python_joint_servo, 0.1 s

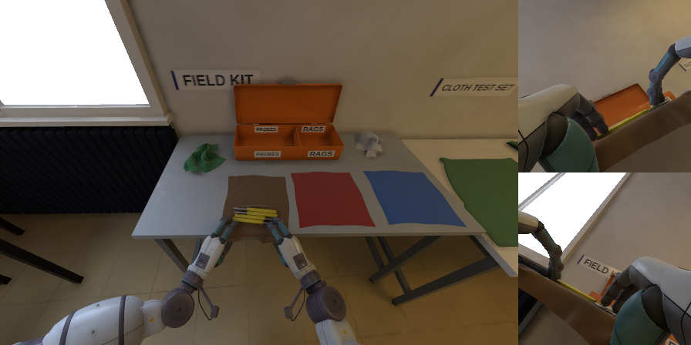R joints -6 7 -8 119 -65 17 68, 514 -55 806, 78 38 -50, 45 22 86, 69, tips 21 13 153, 30 102 154, 6 103 154. L joints 30 56 -66 119 -91 -47 125, 516 104 805, 78 -36 -51, -46 20 -86, 69, tips 21 -13 153, 30 -102 155, 6 -103 154. Torso joints 482. Base. Head 0 45. Camera 196 0 1447, 71 0 -71, 0 -100 0
right.servo_j([-0.096, 0.120, -0.145, 2.081, -1.128, 0.294, 1.180])
right.gripper.move(0.069)
right.move_thumb(0.021, 0.013, 0.153)
right.move_index(0.030, 0.102, 0.154)
right.move_middle(0.006, 0.103, 0.154)
left.servo_j([0.519, 0.970, -1.147, 2.083, -1.587, -0.828, 2.178])
left.gripper.move(0.069)
left.move_thumb(0.021, -0.013, 0.153)
left.move_index(0.030, -0.102, 0.155)
left.move_middle(0.006, -0.103, 0.154)
torso.move(0.482)
base.move(0.000, 0.000, 0.000)
head.move(0.001, 0.786)

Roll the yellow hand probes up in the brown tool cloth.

right.servo_j([-0.096, 0.125, -0.148, 2.085, -1.130, 0.288, 1.185])
right.gripper.move(0.063)
right.move_thumb(0.022, 0.018, 0.153)
right.move_index(0.030, 0.099, 0.154)
right.move_middle(0.006, 0.102, 0.154)
left.servo_j([0.518, 0.971, -1.146, 2.087, -1.584, -0.828, 2.174])
left.gripper.move(0.067)
left.move_middle(0.006, -0.102, 0.154)
